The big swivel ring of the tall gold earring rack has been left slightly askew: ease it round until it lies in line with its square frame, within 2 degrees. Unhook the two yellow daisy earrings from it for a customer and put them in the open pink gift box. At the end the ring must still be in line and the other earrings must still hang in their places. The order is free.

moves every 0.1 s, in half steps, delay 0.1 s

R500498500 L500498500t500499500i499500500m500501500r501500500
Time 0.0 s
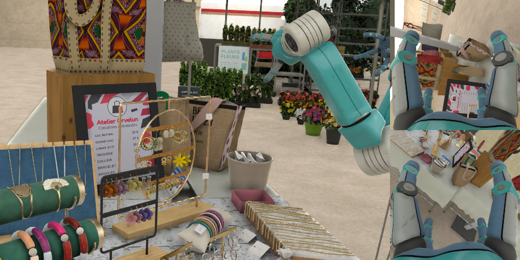C513 R658524679417530454459522588126t500427623i572500623m500572623r428500623e749563697 L554520540496522597591542494126t500573623i573500623m500427623r427500623e601566488

L500502498500498498500t500491500i491500500m500509500r509500500
L498506498502494496500t500488500i488500500m500512500r512500500
L494514497505488490500t500489500i489500500m500511500r511500500
L490524495507482487500t500492500i489500500m500511500r511500500
L488532495510478483500t500494500i489500500m500511500r511500500
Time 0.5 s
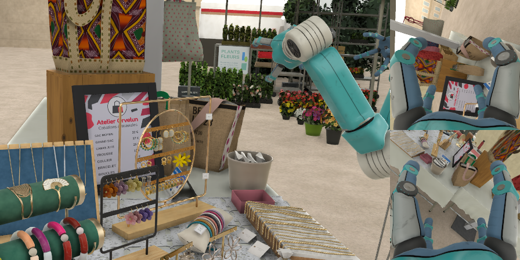C513 R658524679417530453459522588126t500427623i572500623m500572623r428500623e749563697 L552523539491520597593537501106t500560623i560500623m500440623r440500623e603568488

L486536495512474481500t500495500i489500500m500511500r511500500
L484538495512474481500t500495500i489500500m500511500r511500500
L484536495510474481500t500494500i489500500m500511500r511500500
L486536495510474481500t500492500i489500500m500511500r511500500
L486536495512474481500t500491500i488500500m500512500r512500500
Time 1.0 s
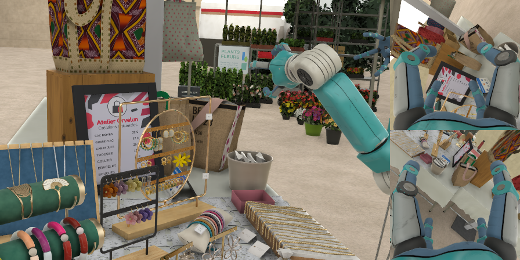C513 R658524679417530453459522588126t500427623i572500623m500572623r428500623e749563697 L548533538471514595594520526081t500551624i544500624m500456624r456500624e613576491

L486536495512474481500t500491500i488500500m500512500r512500500
L484536495510472479500t500491500i487500500m500513500r513500500
L484536497510474479500t500488500i487500500m500513500r513500500
L486536497510474481500t500487499i487500499m500513499r513500499
L486536495512474481500t500487499i487500499m500513499r513500499
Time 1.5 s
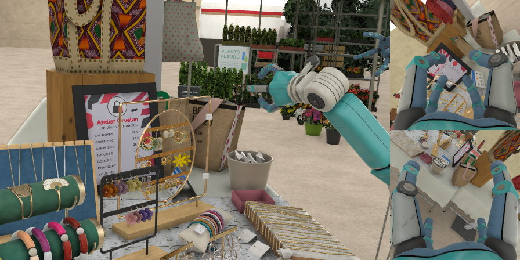C513 R658524679417530453459522588126t500427623i572500623m500572623r428500623e749563697 L543543537451512586587499550047t500535624i526500624m500474624r474500624e624583495

L486536495512474481500t500487500i494500500m500506500r506500500
L486536497510474481500t500488500i495500500m500505500r505500500
L486536497510474481500t500495500i498500499m500502499r502500499
L484536497510474481500t500494497i487500495m500513495r513500495
L484536497512474479500t500496500i498500500m500502500r502500500
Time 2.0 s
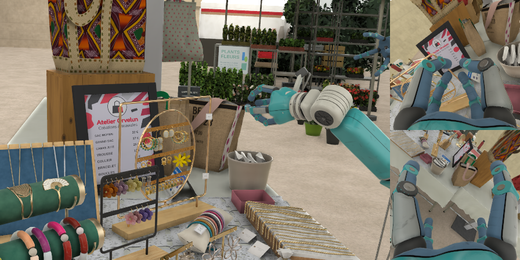C513 R658524679417530453459522588126t500427623i572500623m500572623r428500623e749563697 L539553535433514573570479568021t500519623i516500623m500484623r484500623e632588500

L486534497512474479500t500495498i494500497m500506497r506500497
L486534497510474481500t500489496i487500493m500513493r513500493
L484536497510474481500t500499500i500500501m500500501r500500501
L484536497510474481500t500498499i496500498m500504498r504500498
L484534497510474481500t500504503i508500503m500493503r492500503
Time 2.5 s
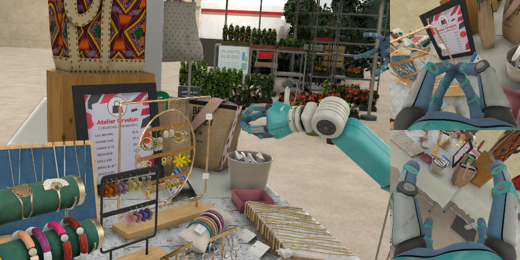C513 R658524679417530454459522588126t500427623i572500623m500572623r428500623e749563697 L534564534421521557546460579006t500511621i508500620m500491621r492500620e636592506

L484534497512474481500
L484536497512474479500t500503502e496520548
L484536497510474479500
L484534497510474481500i501500501r499500501
L484534497510474481500
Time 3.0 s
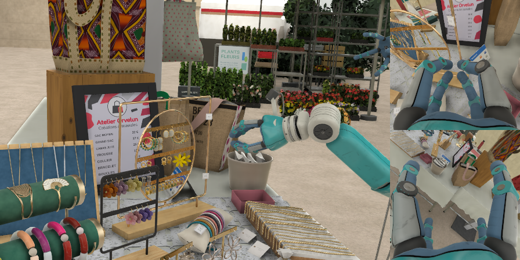C513 R658524679417530454459522588126t500427623i572500623m500572623r428500623e749563697 L529574532413531539517446582015t500514623i514500623m500486623r486500623e636597517

L484534499510474479500
L482534498510474481500
L478532498510478483500
L472526500507482487500
L464518501503488492500
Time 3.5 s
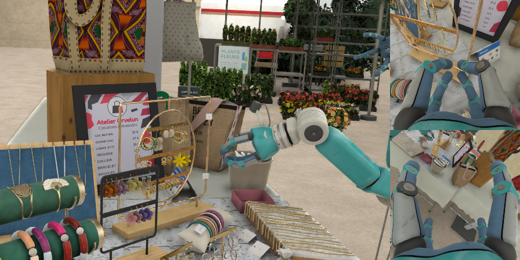C513 R658524679417530454459522588126t500427623i572500623m500572623r428500623e749563697 L524584531413543523489438577015t500514623i515500623m500485623r485500623e632600528

L459514505
L465508505
L476504502500500500500
L486502501
hold
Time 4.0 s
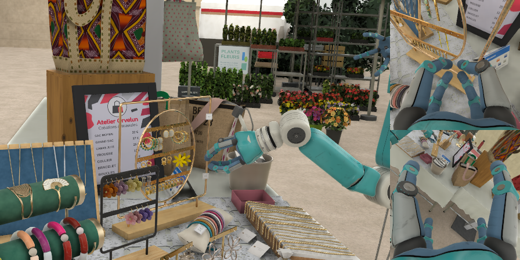C513 R658524679417530453459522588126t500427623i572500623m500572623r428500623e749563697 L515587532413545520485437576015t500514623i515500623m500485623r485500623e624599531

hold
hold
hold
hold
L502496498
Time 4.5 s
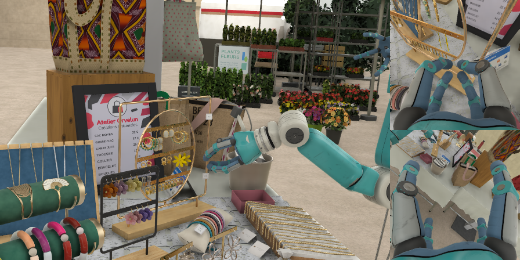C513 R658524679417530453459522588126t500427623i572500623m500572623r428500623e749563697 L515587532413545520485437576015t500514623i515500623m500485623r485500623e623599532

hold
hold
hold
L494498499
L488500499
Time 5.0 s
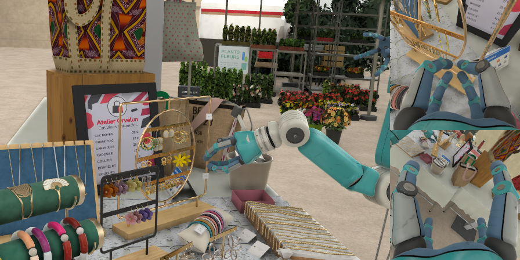C513 R658524679417530453459522588126t500427623i572500623m500572623r428500623e749563697 L515587532413545520485437576015t500514623i515500623m500485623r485500623e623599531

L478502498502502500500
L470502495e472494502
L464504495
L464504495
L470504495
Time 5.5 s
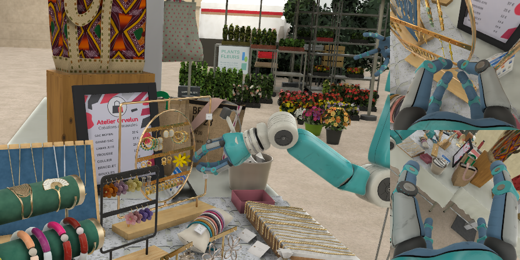C513 R658524679417530453459522588126t500427623i572500623m500572623r428500623e749563697 L507588531413545521485437576015t500514623i515500623m500485623r485500623e616598531

L476500496500502500500
L486500497
L492498497
hold
hold
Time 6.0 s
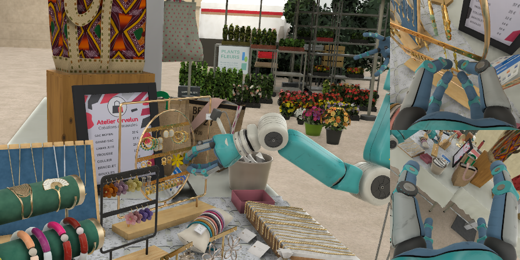C513 R658524679417530453459522588126t500427623i572500623m500572623r428500623e749563697 L503589530414545522486437576015t500514623i515500623m500485623r485500623e613597530

hold
hold
Lt500495500i495500500m500505500r505500500
hold
Lt500495500i495500500m500505500r506500500
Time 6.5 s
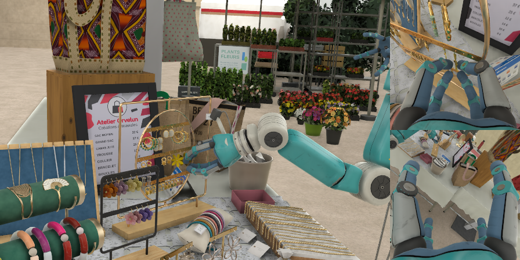C513 R658524679417530453459522588126t500427623i572500623m500572623r428500623e749563697 L503589530413545522486437576011t500512623i513500623m500487623r487500623e613597530

Lt500495500i494500500m500505500r506500500
Lt500495500i494500500m500505500r506500500
Lt500500499i499500499m500506499r506500499
Lt500497498i495500497m500503498r504500498
Lt500493497i490500495m500507496r508500495
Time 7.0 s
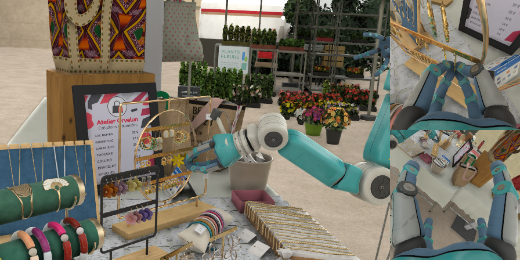C513 R658524679417530453459522588126t500427623i572500623m500572623r428500623e749563697 L503589530413545522486437576003t500509624i510500624m500492624r493500625e613597530

Lt500490495i485500492m500511493r512500492
Lr512500493
Lt500493496i489500494m500508496r509500495
Lm500507496
hold
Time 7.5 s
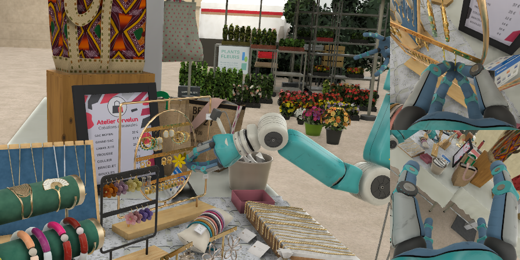C513 R658524679417530453459522588126t500427623i572500623m500572623r428500623e749563697 L503589530414545522486437576000t500508623i508500624m500495622r495500623e613597530

hold
L500498500504500500500
L500498500508498503500
L500498502516498505500
L502498504524498506500
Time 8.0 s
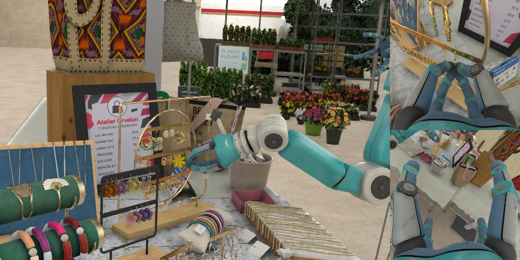C513 R658524679417530453459522588126t500427623i572500623m500572623r428500623e749563697 L503589531413543523486433573000t500508623i508500624m500495622r495500623e614597531

L502498504532498505500
L502498504534498503500
L504496504534496501500
L506492503532496499500
L506492501528496496500e498502518
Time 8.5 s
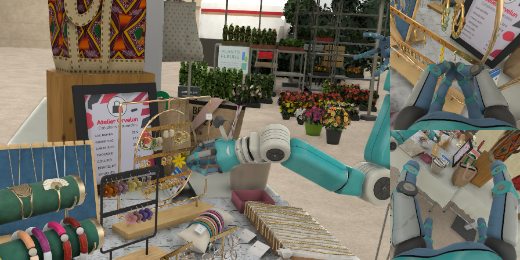C513 R658524679417530453459522588126t500427623i572500623m500572623r428500623e749563697 L503588532411532533487413548000t500508623i508500624m500495622r495500623e616598534

L506494501521498494500
L506494499515498491500
L508492495509500493500
L509492491504500496500
L507494491
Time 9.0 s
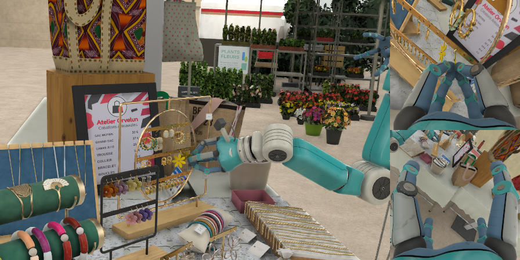C513 R658524679417530453459522588126t500427623i572500623m500572623r428500623e749563697 L505587532412532536481409537000t500508623i508500624m500495622r495500623e615598536

L507494491
L509494491
L509494489t500491495i487500493m500508495r510500494
L509496489502500500500i486500492m500510494r512500493
L509494489i487500493m500508495r510500494
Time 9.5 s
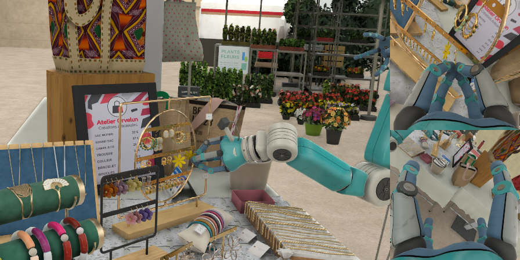C513 R658524679417530453459522588126t500427623i572500623m500572623r428500623e749563697 L507586529412532536481409536000t500508623i508500624m500495622r495500623e616598533

L511496487t500493496i489500494m500507496r509500495
L509496489
hold
L500498498
hold
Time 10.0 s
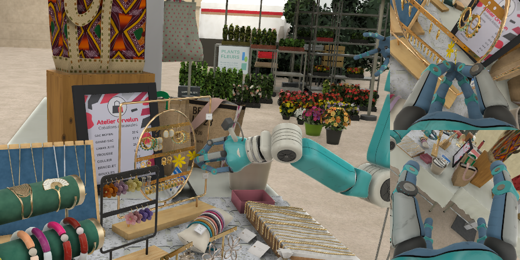C513 R658524679417530453459522588126t500427623i572500623m500572623r428500623e749563697 L509586527412532536481409536000t500508623i508500624m500495622r495500623e618598532

hold
L512496499
L524498502
L536500507496502496500e525506508
L545502512493504491500e528506506
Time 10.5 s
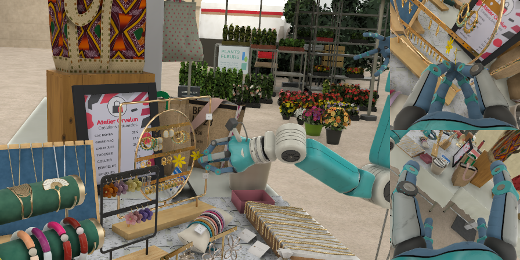C513 R658524679417530453459522588126t500427623i572500623m500572623r428500623e749563697 L512586528413533536481409536000t500508623i508500624m500495622r495500623e620599532

L546506522489508485500
R502498498 L541510532484512481500
L537510535482512476500
L537512537480512474500
L537512537480514474500
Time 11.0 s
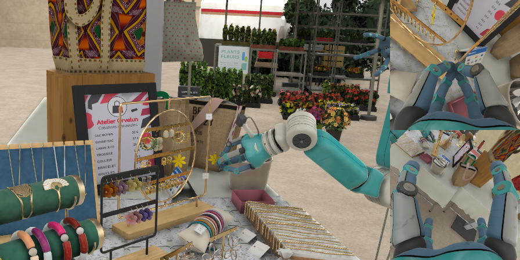C513 R658524679417530453459522588126t500427623i572500623m500572623r428500623e749563697 L523589535423552537470419550000t500508623i508500624m500495622r495500623e625599531

L537514537480514474500e490498495
L535512537480514474500e486498495
L535512539480514474500t500492496e486494481
L537514537478514474500e485490463
L537512537478514476500e481486458
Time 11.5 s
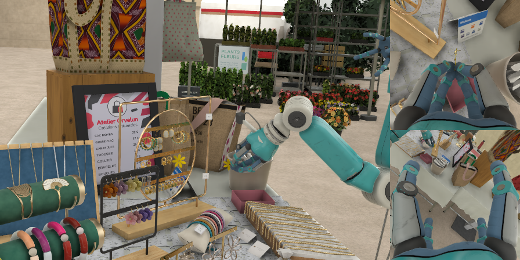C513 R658524679417530453459522588126t500427623i572500623m500572623r428500623e749563697 L534595547445577532459441570000t500508624i508500624m500495622r495500623e621598526

L535514537480512474500e475484460
L533516537482512476500e471482465
L530528531484510479500e481486468
L524542524487508483500e495488467
L513554513e509488461
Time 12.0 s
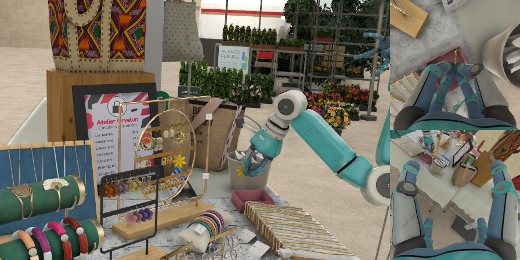C513 R658524679417530453459522588126t500427623i572500623m500572623r428500623e749563697 L542601555463590523457461581000t500508624i508500624m500495622r495500623e616594518

L506560504498502496500e518486457
L504552500e518492473
L502540500
L502526500
L500512500
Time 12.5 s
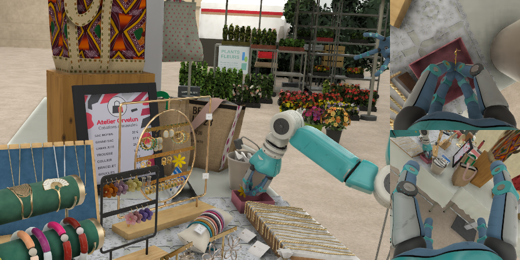C513 R658524679417530453459522588126t500427623i572500623m500572623r428500623e749563697 L544615556466592522457464583000t500508624i508500624m500495622r495500623e620592511

L500504500
hold
hold
hold
Lt500496498i494500497m500504498r504500497
Lt500499500i499500500m500501500r501500500
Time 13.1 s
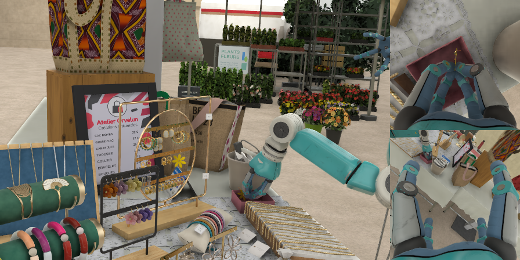C513 R658524679417530453459522588126t500427623i572500623m500572623r428500623e749563697 L544616556466591522457464583000t500508624i508500624m500495622r495500623e621592511

Lt500502500i502500500m500498500r497500500
Lt500503500i503500500m500497500r496500500
Lt500504499i504500499m500496499r496500499
Lt500505499i505500499m500494500r494500500
hold
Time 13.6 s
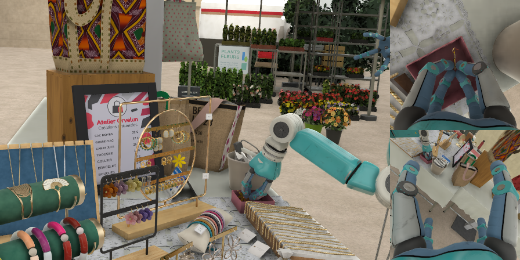C513 R658524679417530453459522588126t500427623i572500623m500572623r428500623e749563697 L544616556466591522457464583007t500512624i512500624m500491622r490500623e621592511

Lt500502500i502500500m500495501
hold
hold
hold
hold
L500492498
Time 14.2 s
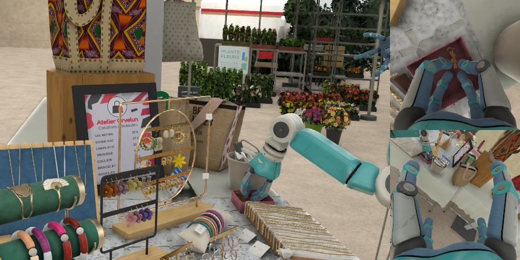C513 R658524679417530453459522588126t500427623i572500623m500572623r428500623e749563697 L544616556466591522457464583016t500515623i515500623m500486623r486500623e621592511

L500482498
L500464498e483490487
L498446498500500502500e467474465
L493440489499500506500e464462449
L484442479501500512500e478466454
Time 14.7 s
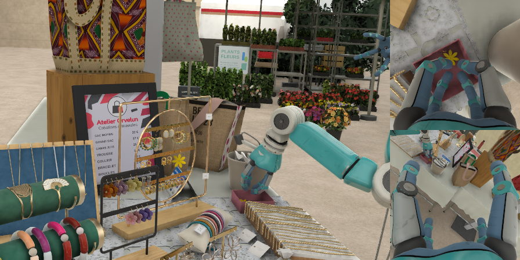C513 R658524679417530453459522588126t500427623i572500623m500572623r428500623e749563697 L544609556466591522457464583016t500515623i515500623m500485623r486500623e617590507

L473450466504498520500
L462460453506496529500
L456466446505496535500
L455468444503496536500
L455470444503496536500
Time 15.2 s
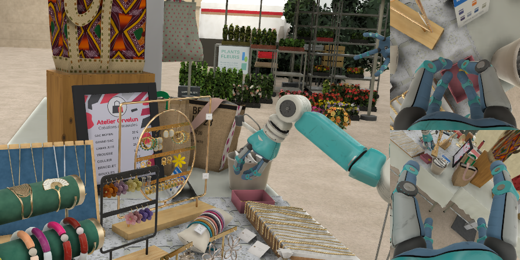C513 R658524679417530453459522588126t500427623i572500623m500572623r428500623e749563697 L535597547447581524464453581016t500515623i515500623m500485623r486500623e618584498

L453470442505494537500
L453470442505494537500
L453470444505496537500e526510506
L452476450503496532500e515516517
L451484462504496526500e501512516
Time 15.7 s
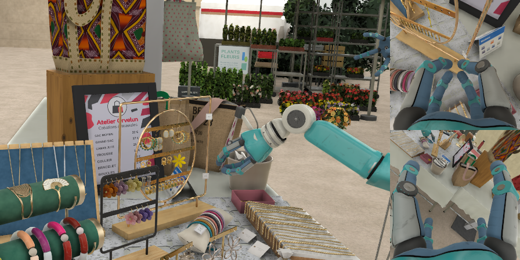C513 R658524679417530453459522588126t500427623i572500623m500572623r428500623e749563697 L522588532422558524479440578016t500515623i515500623m500485623r486500623e626584495

L450492476502498518500e485506511
L451502490501498510500
L458508500500500504500
L469508505500500502500
L484502503
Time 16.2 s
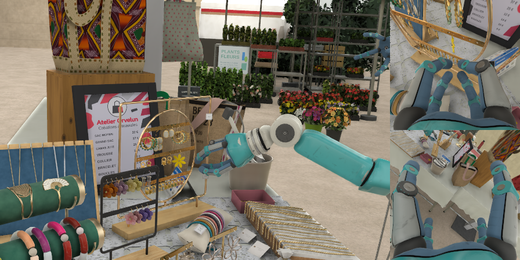C513 R658524679417530453459522588126t500427623i572500623m500572623r428500623e749563697 L508587526414546524487437576016t500515623i515500623m500485623r486500623e620586499

L494500499
hold
hold
L496498502
L490500503
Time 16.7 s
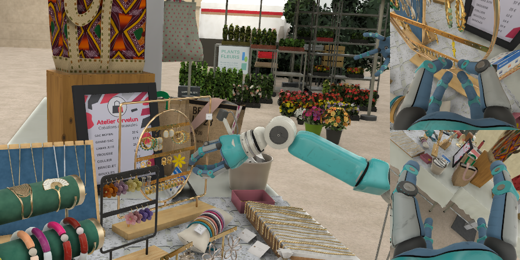C513 R658524679417530453459522588126t500427623i572500623m500572623r428500623e749563697 L506588526414545524487436576016t500515623i515500623m500485623r486500623e620586499

L484502505498500500500
L477500506
L478500504
L482500502
L488500499
